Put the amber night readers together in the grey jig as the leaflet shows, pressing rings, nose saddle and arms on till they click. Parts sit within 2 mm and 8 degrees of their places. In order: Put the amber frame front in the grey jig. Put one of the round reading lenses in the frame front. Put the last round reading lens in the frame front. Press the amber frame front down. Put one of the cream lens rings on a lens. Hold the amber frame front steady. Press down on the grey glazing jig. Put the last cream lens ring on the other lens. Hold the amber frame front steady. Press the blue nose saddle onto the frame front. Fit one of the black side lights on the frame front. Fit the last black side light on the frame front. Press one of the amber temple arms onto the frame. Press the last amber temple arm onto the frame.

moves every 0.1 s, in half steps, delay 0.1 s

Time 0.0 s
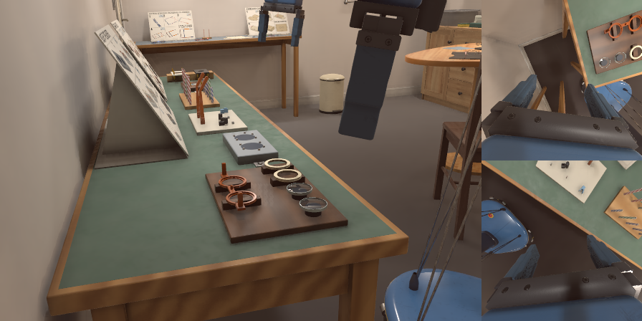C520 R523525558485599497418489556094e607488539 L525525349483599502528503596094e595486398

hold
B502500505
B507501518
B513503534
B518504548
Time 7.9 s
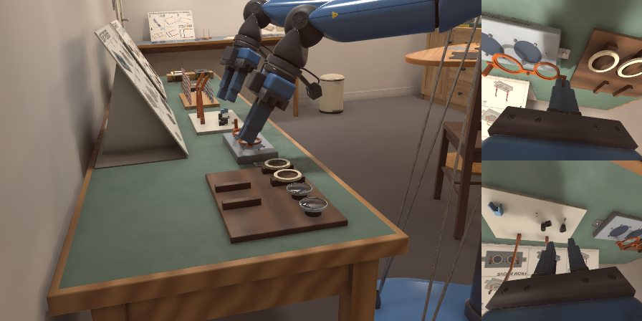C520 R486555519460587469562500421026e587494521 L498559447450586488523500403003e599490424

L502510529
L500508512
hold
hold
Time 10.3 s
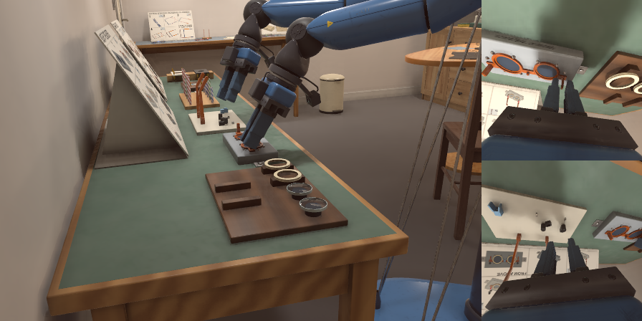C520 R486555519460586469562500421026e587494521 L499564455450586489523501403015e597489427

L505468487498508499532
L509468471498516499500
L515474458501526498539
L518486444501536498500
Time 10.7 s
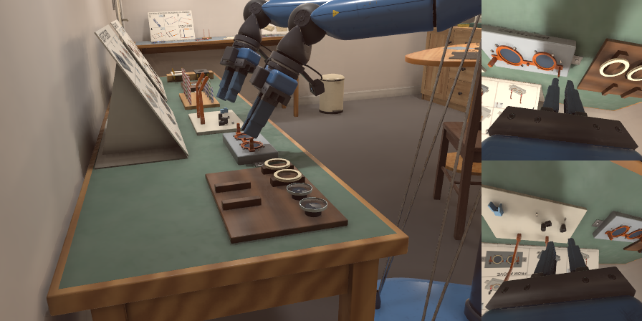C520 R486555519460586469562500421026e587494521 L500558451449586492516500401015e601491424

L519496433498542499500
L522500428498544499500
L525500427499546497500
L527500428499546497500
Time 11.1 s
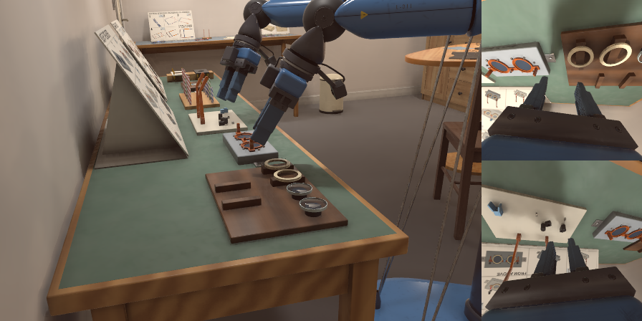C520 R486555519460586469562500421026e587494521 L505556437450587507486500401054e611494416

L526500430498546499500
L526500430498546499500
L525500427498546499500
L523504430498542499500
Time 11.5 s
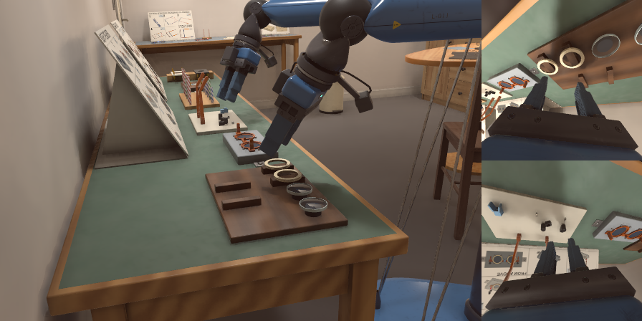C520 R486555519460586469562500421026e587494521 L511556422457587524453501412054e615494412

L520510440497538498500
L517514454497530498500
L513518468498520499500
L507516483498510499500
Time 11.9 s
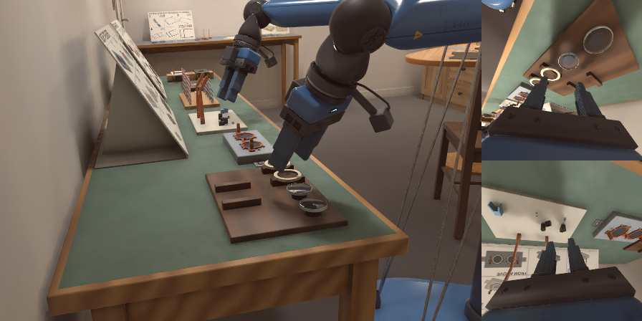C520 R486555519460586469562500421026e587494521 L515558409466588534430500429054e612494409

L504514493
hold
L500502500
hold
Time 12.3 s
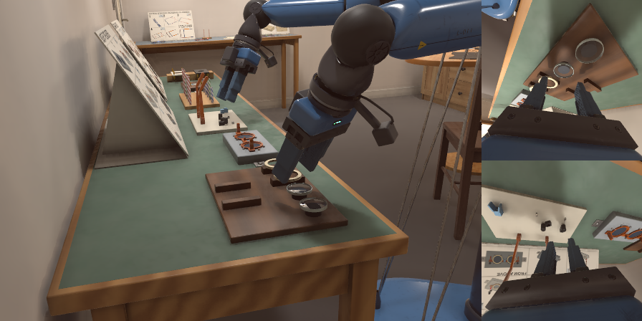C520 R486555519460586469562500421026e587494521 L516561406468588535427500432054e610493408

hold
L500506500
L503512499
L503518499
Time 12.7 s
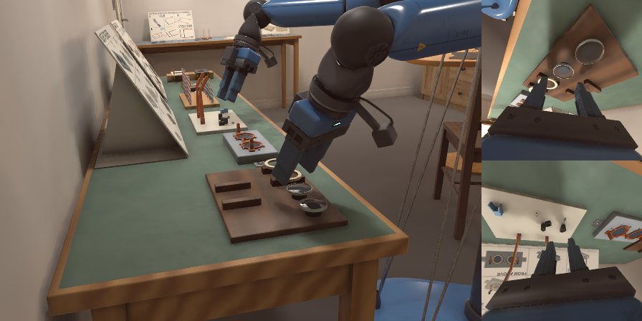C520 R486555519460586469562500421026e587494521 L516562406468588534427500432054e610493408

L503522499500500500481
L500516500
L500508500
hold
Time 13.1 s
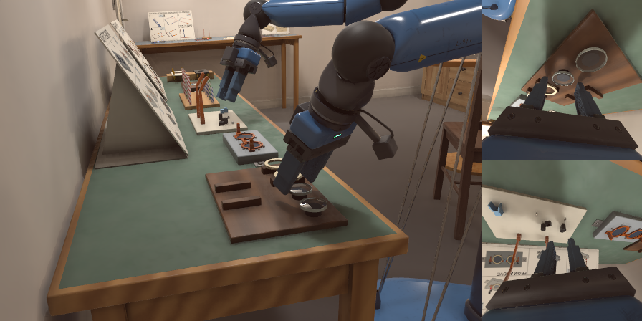C520 R486555519460586469562500421026e587494521 L517566406468588535427500432046e610493408

hold
hold
hold
L500492500
L499482502
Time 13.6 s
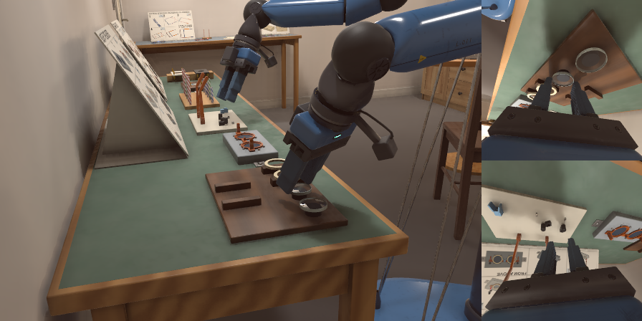C520 R486555519460586469562500421026e587494521 L517565406468588535427500432038e610493408

L497470510
L495464520
L490466543
L484474565
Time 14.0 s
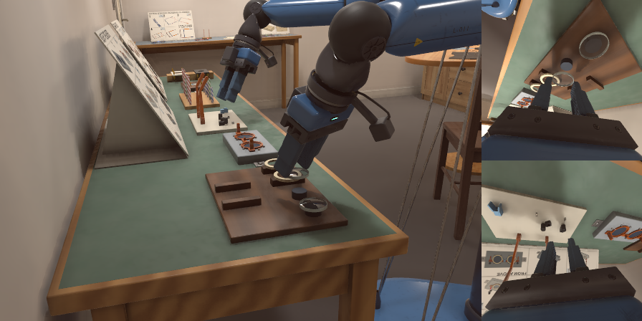C520 R486555519460586469562500421026e587494521 L516559409468588534427500432038e611493409

L479484582
L474494595
L471498601
L471500601
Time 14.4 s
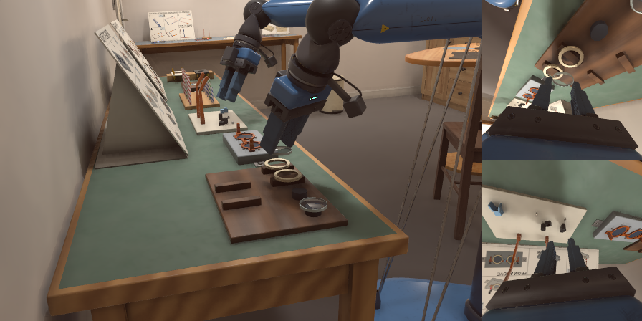C520 R486555519460587469562500421026e587494521 L511556428468588534427500432038e609493412

L472498603
L475498603
L475498603
L473498602
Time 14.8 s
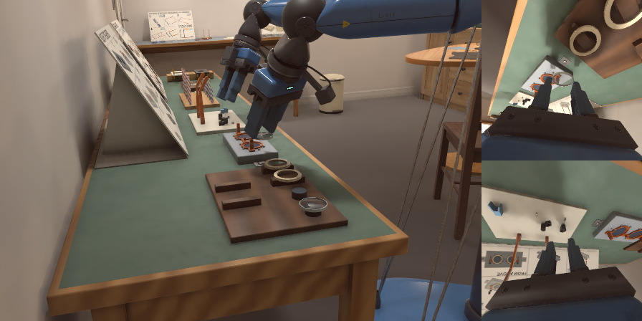C520 R486555519460587469562500421026e587494521 L504556451468588534427500432038e602492417

L471500601
L472502599
L478506584
L483512566
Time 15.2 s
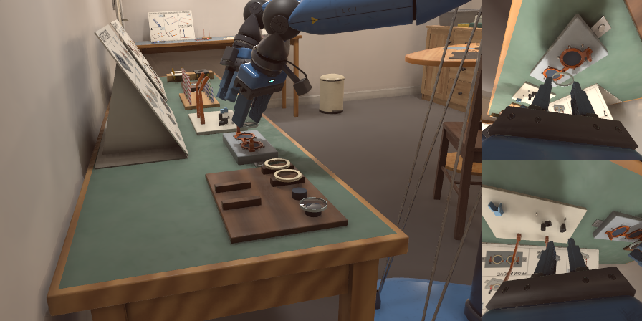C520 R486555519460587469562500421026e587494521 L498557473468588534427500432038e591487425

L490520543
L494522522
L498518508
L499512502
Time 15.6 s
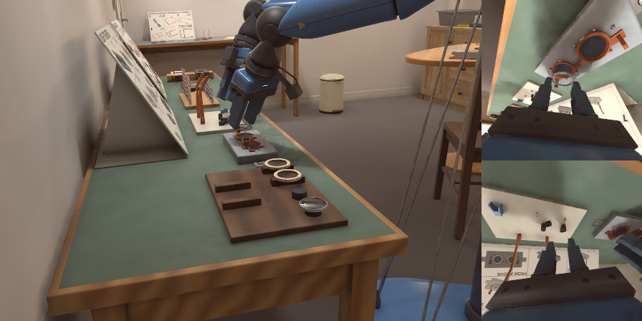C520 R486555519460586469562500421026e587494521 L496561482468588534427500432038e584483431

L500506500
hold
hold
L501502498
L502506497
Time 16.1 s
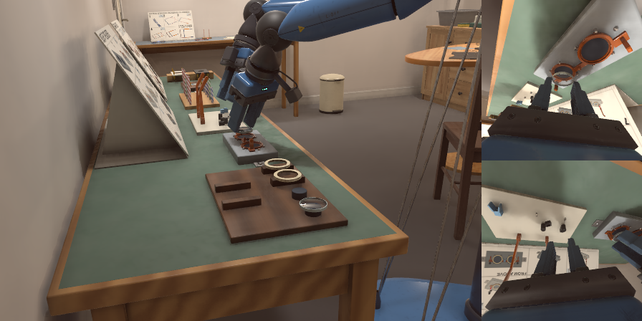C520 R486555519460586469562500421026e587494521 L496563482468588534427500432038e583482431

L504510497
L503512499
L502510501
L500504500
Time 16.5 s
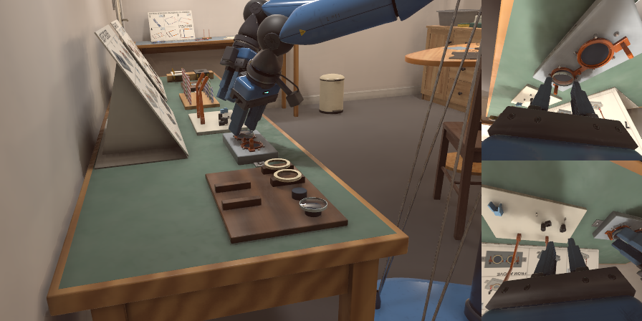C520 R486555519460586469562500421026e587494521 L496565481468588534427500432038e583482432

hold
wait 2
L500500500500500500510
L500500500500500500507
hold
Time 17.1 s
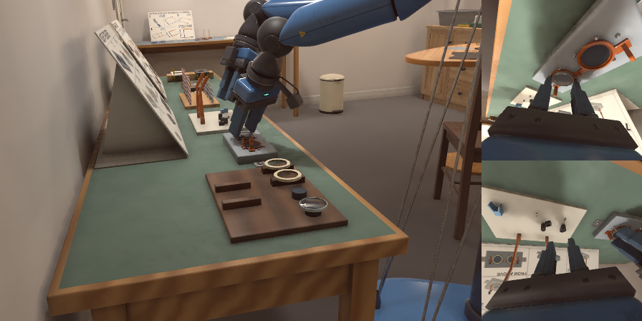C520 R486555519460586469562500421026e587494521 L496565481468588534427500432038e582482432

hold
hold
hold
hold
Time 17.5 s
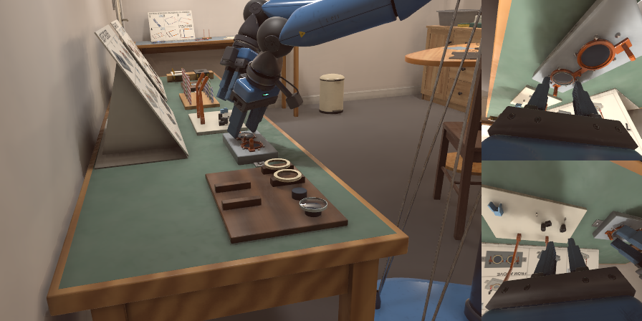C520 R486555519460586469562500421026e587494521 L496565481468588534427500432045e582482432

hold
L500492500500500500509
L501484498
L504472493
L504464484
